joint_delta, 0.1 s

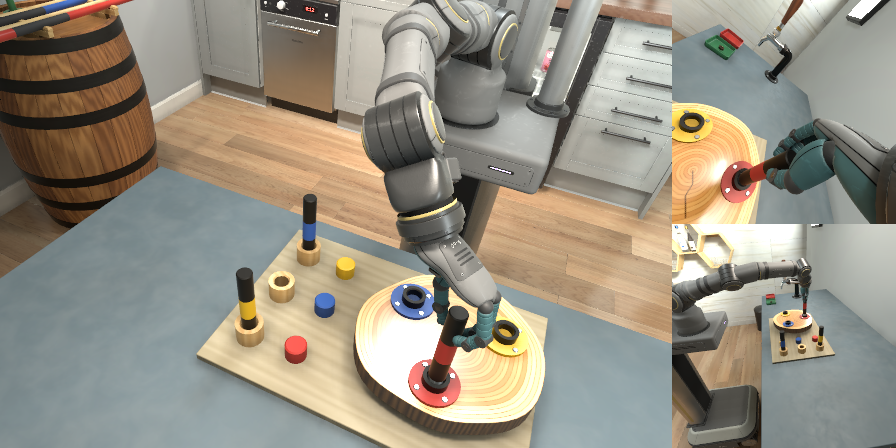R joints 15 71 56 39 -22 62 -56, 651 128 174, 0 0 -100, 43 90 0, 15, tips 13 25 104, 20 53 105, 5 53 105. Torso joints 573. Base. Camera 1002 128 577, -71 -30 -64, -43 90 6

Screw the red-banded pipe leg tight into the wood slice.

R538378414714486296776485t501508498i499496499m500495498 B500500500
